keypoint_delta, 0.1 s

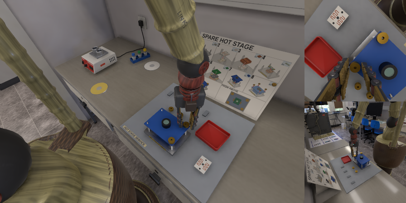R 83 504 342, 0 100 -1, -100 0 1, 31. Base. Camera 615, -8 73 68, 99 10 0

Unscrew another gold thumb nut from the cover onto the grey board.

R500500499488500504510499499 B500500500
